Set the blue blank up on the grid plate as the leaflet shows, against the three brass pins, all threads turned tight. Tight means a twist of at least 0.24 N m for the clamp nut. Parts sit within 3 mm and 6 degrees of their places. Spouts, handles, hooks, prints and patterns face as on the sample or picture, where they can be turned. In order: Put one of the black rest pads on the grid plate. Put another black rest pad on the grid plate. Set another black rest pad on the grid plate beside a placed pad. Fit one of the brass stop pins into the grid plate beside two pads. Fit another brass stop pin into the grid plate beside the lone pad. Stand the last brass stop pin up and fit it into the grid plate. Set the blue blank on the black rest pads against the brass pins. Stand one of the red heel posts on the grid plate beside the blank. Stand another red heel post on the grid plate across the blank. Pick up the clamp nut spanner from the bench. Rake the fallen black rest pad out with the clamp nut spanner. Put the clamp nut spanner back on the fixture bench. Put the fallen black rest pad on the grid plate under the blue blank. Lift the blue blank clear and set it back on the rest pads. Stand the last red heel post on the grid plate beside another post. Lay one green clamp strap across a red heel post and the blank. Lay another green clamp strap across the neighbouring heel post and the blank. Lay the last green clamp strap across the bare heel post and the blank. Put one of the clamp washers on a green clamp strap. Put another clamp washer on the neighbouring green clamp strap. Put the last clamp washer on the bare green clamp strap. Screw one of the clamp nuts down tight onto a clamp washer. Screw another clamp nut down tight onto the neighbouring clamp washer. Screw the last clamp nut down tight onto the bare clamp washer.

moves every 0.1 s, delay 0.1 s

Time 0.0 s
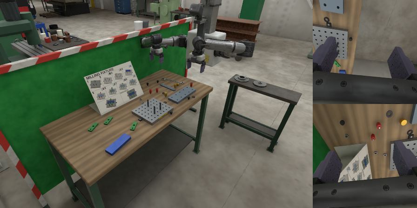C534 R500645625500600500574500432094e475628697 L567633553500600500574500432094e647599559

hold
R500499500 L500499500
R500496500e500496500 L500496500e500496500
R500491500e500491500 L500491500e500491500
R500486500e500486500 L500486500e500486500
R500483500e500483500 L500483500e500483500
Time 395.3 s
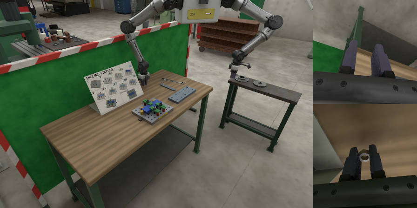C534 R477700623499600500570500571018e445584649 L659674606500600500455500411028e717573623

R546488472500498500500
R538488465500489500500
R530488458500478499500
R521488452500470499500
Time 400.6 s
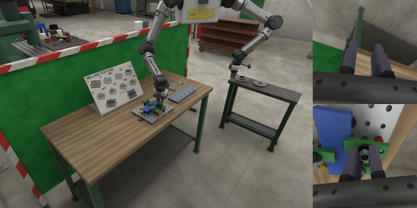C534 R506690535500600499582500443018e484617609 L659674606500600500455500411028e717573623

R499500500500558499500
R499500500500558499500
R499500500500558499500
R499500500500558499500e527509506
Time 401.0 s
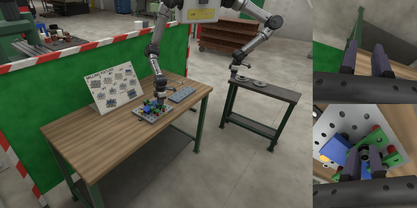C534 R506690535500600499509499400018e496622613 L659674606500600500455500411028e717573623

R499500500500557500500
R499500500500557500500
R499500500500558500500
R499500500500556500500e529505500
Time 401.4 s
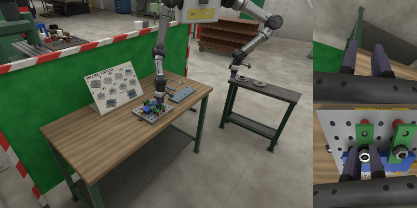C534 R506690534500600499430500428018e509625614 L659674606500600500455500411028e717573623

R499500500500546499500
R499500500500534499510e530502497
R499500501500519500500e527500496
R500500501500507500500
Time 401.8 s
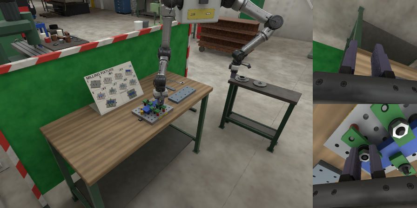C534 R506690534500600499402500482018e521626613 L659674606500600500455500411028e717573623

hold
hold
hold
hold
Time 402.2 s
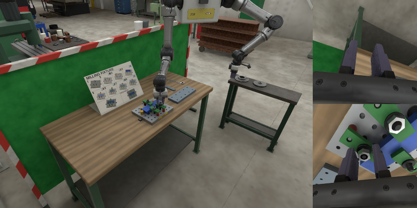C534 R506690535500600499401500485028e521626613 L659674606500600500455500411028e717573623

hold
hold
R500500500500486500500
R500500500500471500500
R499500500500457501500
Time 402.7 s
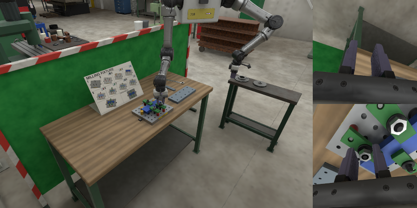C534 R506690535500600499404500471028e518626614 L659674606500600500455500411028e717573623

R499500499500446501500
R500500500500441500500
R500500500500441500500
R500500500500441500500
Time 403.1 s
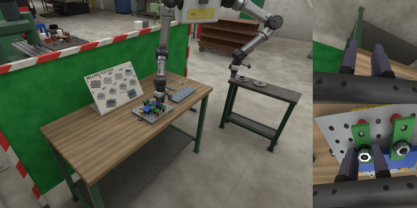C534 R506690535500600499454499411028e506625614 L659674606500600500455500411028e717573623

R500499500500441500500e465491496
R499500500500441500500
R499500500500441500500
R501500499500440500500
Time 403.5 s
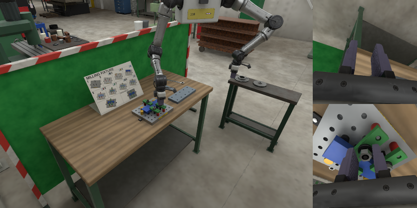C534 R506690535500600499540499408028e492620612 L659674606500600500455500411028e717573623

R501499499500440500500
R500499500500441500500
R499500500500441500500
R500500500500441500500
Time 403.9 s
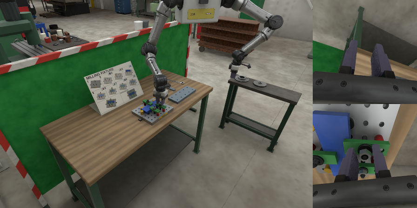C534 R506690535500600499597500474028e482615608 L659674606500600500455500411028e717573623

R500500499500441500500
R500500500500441500500
R500500500500440501500
R500499500500440501500
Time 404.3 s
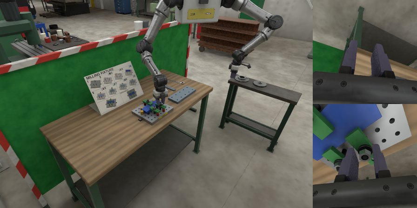C534 R506690535500600499581500559028e475609602 L659674606500600500455500411028e717573623

R500499500500441500500
R500500500500441500500
R500500500500441500500
R500500500500441501500
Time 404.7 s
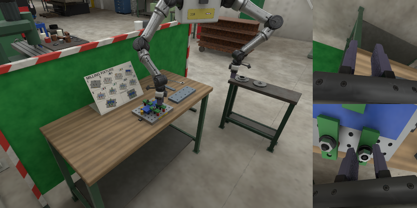C534 R506690535500600499505501600028e470603596 L659674606500600500455500411028e717573623

R500500500500440501500
R500500500500440500500
R500500499500440500500
R499500500500441501500
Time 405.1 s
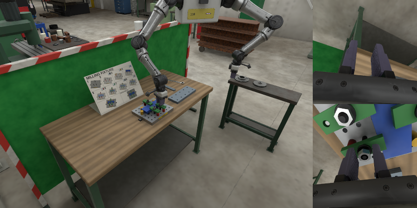C534 R506690535500600499425501566028e468598591 L659674606500600500455500411028e717573623

R500500500500443500500
R500499500500452500500
R500499500500464500472
R501500500500480500500
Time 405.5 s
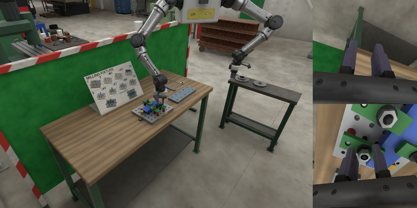C534 R506690535500600499400500495028e467595588 L659674606500600500455500411028e717573623

R501500500500493500500
hold
hold
hold
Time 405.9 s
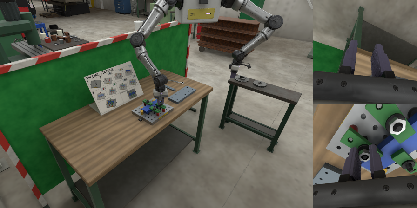C534 R506690535500600499401500484018e467594587 L659674606500600500455500411028e717573623

hold
R500500500500513500500
R500500500500528500500
R500500500500541500500
R500500500500550499500
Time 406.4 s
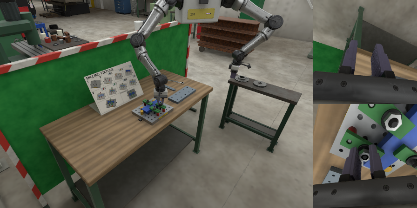C534 R506690535500600499401500511018e468596589 L659674606500600500455500411028e717573623

R500500500500555499500
R500500500500557499500
R500500500500557499500
R500500500500556499500
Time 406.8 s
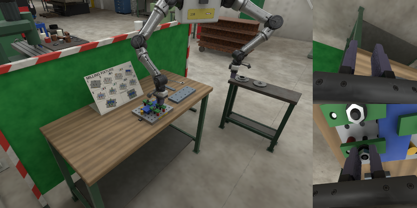C534 R506690535500600499441501581018e469600594 L659674606500600500455500411028e717573623

R500500500500556499500
R500500500500556499500
R500500500500556499500
R500501500500557499500
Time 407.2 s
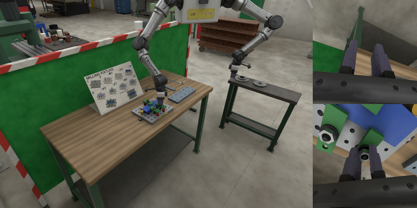C534 R506690535500600499521501598018e472605598 L659674606500600500455500411028e717573623

R500501500500557499500
R500500500500556499500
R500500500500556499500
R500500500500556499500
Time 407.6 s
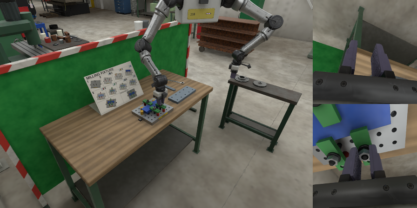C534 R506690535500600499587500549018e477611604 L659674606500600500455500411028e717573623

R500500500500557499500
R500500500500557499500
R500500500500556499500
R500500500500556499500
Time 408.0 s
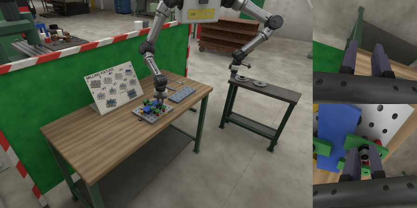C534 R506690535500600499594500467018e484616609 L659674606500600500455500411028e717573623

R500500500500556499500
R500500500500556499500
R500500500500556499500
R500500500500557499500
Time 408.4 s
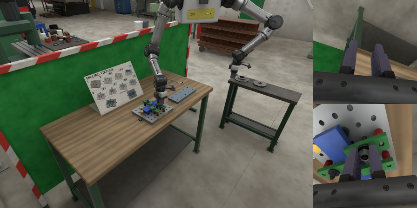C534 R506690535500600499539499408018e495622613 L659674606500600500455500411028e717573623

R500500500500556499500
R500500500500556499500e527507504
R500500500500556500500
R500500500500556500500
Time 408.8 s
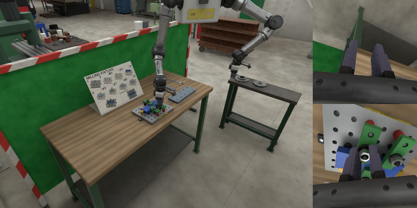C534 R506690535500600499456499410018e508625614 L659674606500600500455500411028e717573623

R500500500500556499500
R500500500500554499500
R500500500500545500500
R499500500500534500510e526499494
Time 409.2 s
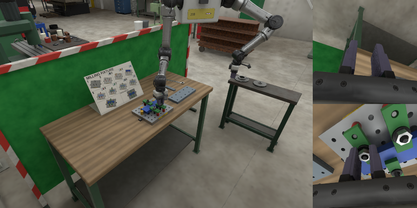C534 R506691535500600499405500470018e521626613 L659674606500600500455500411028e717573623

R500500500500519500500e522499494
hold
R500500501500501500500
hold
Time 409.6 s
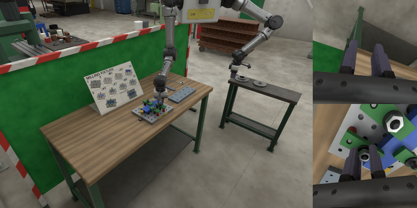C534 R506691535500600499400500493027e527626612 L659674606500600500455500411028e717573623

R500500500
R500500499
hold
hold
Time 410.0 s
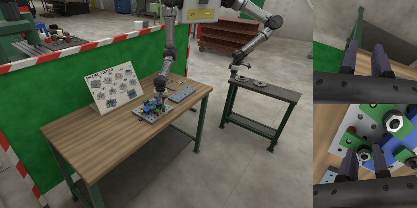C534 R506691535500600499400500494028e527626612 L659674606500600500455500411028e717573623

hold
R500500500500486500500
R500500500500471500500
R499500501500457500500
R500500500500446500500
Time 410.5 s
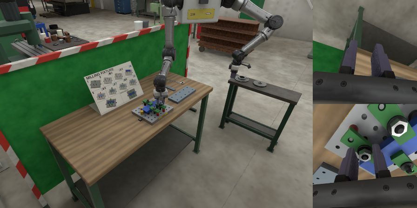C534 R506691535500600499406500465028e522626613 L659674606500600500455500411028e717573623

R500500500500441500500
R500500500500441500500
R500500500500441500500
R500500500500441500500
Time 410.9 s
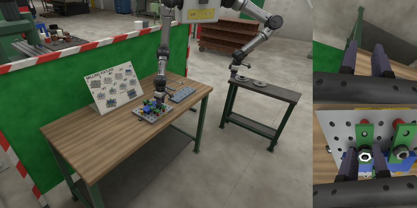C534 R506691535500600499466499406028e508625614 L659674606500600500455500411028e717573623

R499500500500441500500e465492497
R499500499500440500500
R500500500500441500500
R501500500500441500500
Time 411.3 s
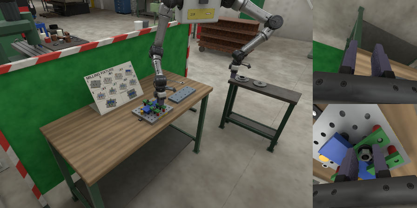C534 R506691535500600499552500415028e494621613 L659674606500600500455500411028e717573623

R500500500500441500500
R499499499500441500500
R500499499500441500500
R500500500500440500500
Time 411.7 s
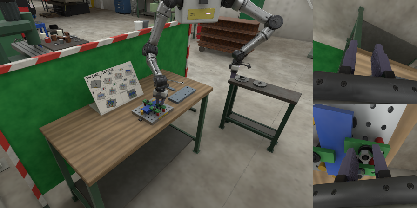C534 R506691535500600499599500487028e483616608 L659674606500600500455500411028e717573623

R500500500500441500500
R500500500500441500500
R500500500500441500500
R500500500500441500500
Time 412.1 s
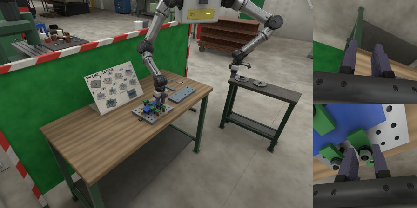C534 R506691535500600499572500569028e476610603 L659674606500600500455500411028e717573623

R500499500500440501500
R500499500500440501500
R500500499500441500500
R500500499500441500500
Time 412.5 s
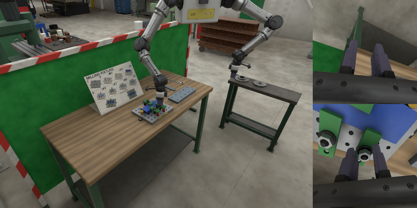C534 R506691535500600499492501600028e471604597 L659674606500600500455500411028e717573623

R500500500500441500500
R500500501500441500500
R500500500500440500500
R500499500500442501500
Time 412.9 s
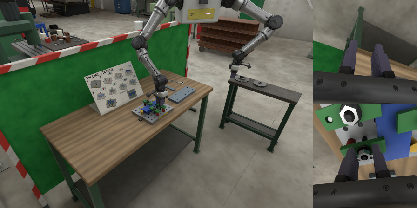C534 R506691535500600499417501556028e469599592 L659674606500600500455500411028e717573623

R500500499500452501500
R500500500500464500472
R500500500500480500500
hold
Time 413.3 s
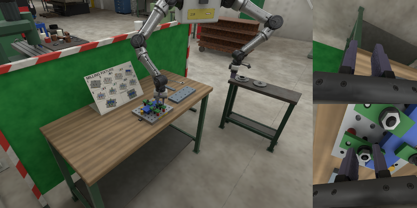C534 R506691535500600499400500495028e468596589 L659674606500600500455500411028e717573623

hold
hold
hold
hold
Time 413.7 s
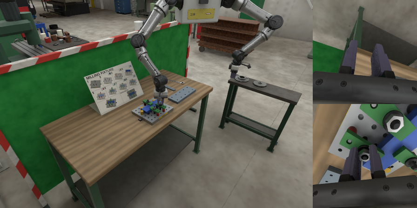C534 R506691535500600499400500493018e468596589 L659674606500600500455500411028e717573623

hold
R500500500500513500500
R500500500500527499500
R500500500500541499500
R500500500500551500500
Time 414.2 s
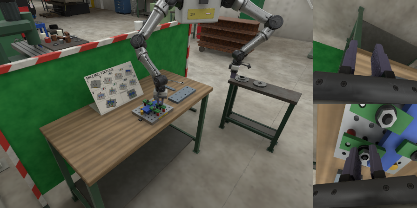C534 R506691535500600499405500530018e468598591 L659674606500600500455500411028e717573623

R500500500500555499500
R500500500500556499500
R500500500500556499500
R500500500500556499500
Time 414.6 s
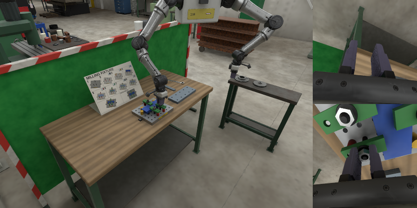C534 R506691535500600499458501591018e470602595 L659674606500600500455500411028e717573623

R500500500500556499500
R500500500500556499500
R500500500500556499500
R500500500500557499500
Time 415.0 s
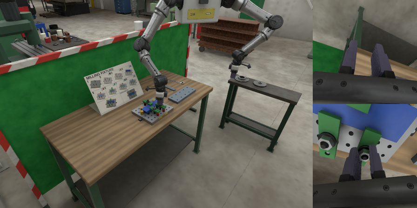C534 R506691535500600499539501592018e474607600 L659674606500600500455500411028e717573623

R500500500500556500500
R500500500500556500500
R500500500500556499500
R500500500500556499500
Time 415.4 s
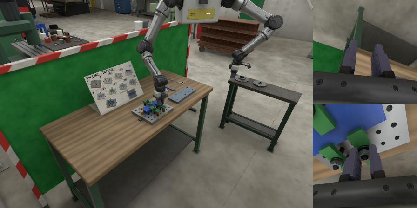C534 R506691535500600499595500532018e479613605 L659674606500600500455500411028e717573623

R500500500500556499500
R500500500500556499500
R500500500500556499500
R500500500500556499500
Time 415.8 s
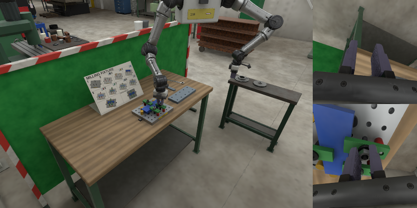C534 R506691535500600499587500450018e488619610 L659674606500600500455500411028e717573623

R500500500500556499500
R500500500500556499500
R500500500500556499500
R500500500500556499500
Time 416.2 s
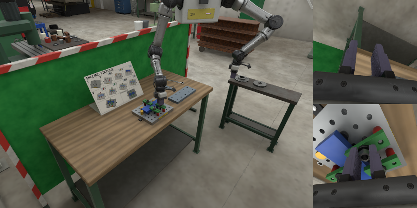C534 R506691535500600500521500402018e500623613 L659674606500600500455500411028e717573623

R500500500500556500500
R500500500500556500500
R500500500500556500500
R500500500500556499500
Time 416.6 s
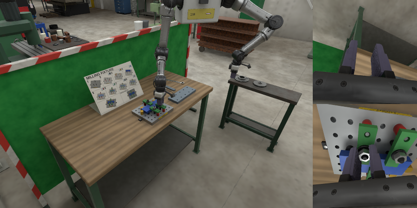C534 R506691535500600500441500419018e514626614 L659674606500600500455500411028e717573623

R500500500500556499500
R500500500500554500500e528499495
R500500500500546500500
R499500500500534500510e526497492
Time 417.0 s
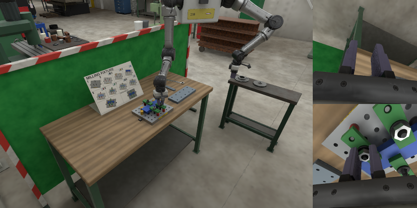C534 R506691535500600499401500484018e526626612 L659674606500600500455500411028e717573623

R500500500500518500500
R500500500500506500500
hold
hold
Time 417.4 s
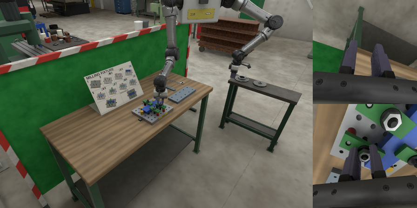C534 R506691535500600499400500501028e531625610 L659674606500600500455500411028e717573623

hold
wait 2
R500500500500487500500
R500500500500471500500
R499500500500456500500
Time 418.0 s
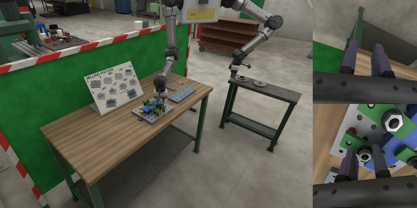C534 R506691535500600499401500487028e528626611 L659674606500600500455500411028e717573623

R500500500500446500500
R500500500500442500500
R500500500500441500500
R500500500500441500500e465498504
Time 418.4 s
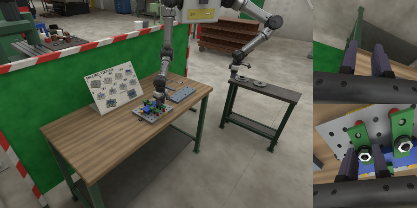C534 R506691535500600500440500420028e516626614 L659674606500600500455500411028e717573623

R500500500500441500500
R500500500500440500500
R500500500500440500500
R500500500500441500500
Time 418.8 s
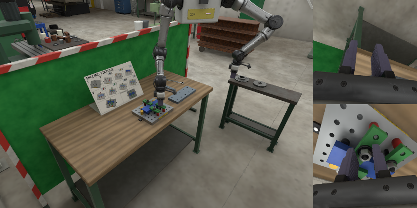C534 R506691535500600500525500403028e501624614 L659674606500600500455500411028e717573623

R500499500500441499500
R500499499500441499500
R499500499500441500500
R500500500500441500500
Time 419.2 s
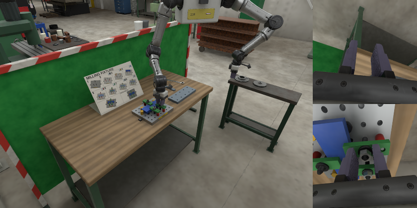C534 R506691535500600500591500458028e489619611 L659674606500600500455500411028e717573623

R500500500500441500500
R500500500500440500500
R500499500500440500500
R500499500500441500500
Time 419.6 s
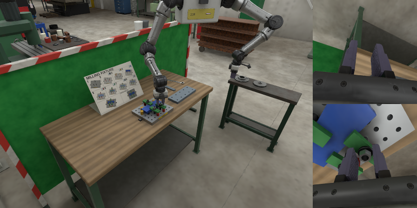C534 R506691535500600500589500545028e480613606 L659674606500600500455500411028e717573623

R500500500500441500500
R500500499500441500500
R500500500500441500500
R500500500500441500500
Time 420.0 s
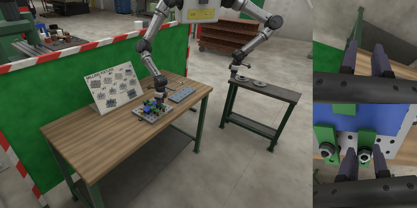C534 R506691535500600500522500598028e474607600 L659674606500600500455500411028e717573623

R500500500500440500500
R500499499500440500500
R500500500500441500500
R500500500500441500500
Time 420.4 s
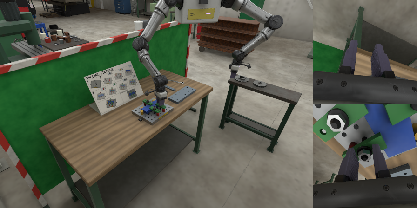C534 R506691535500600500437500578028e470602595 L659674606500600500455500411028e717573623

R500500500500442500500
R500499500500452500500
R500500500499464500472
R500500500500480500500
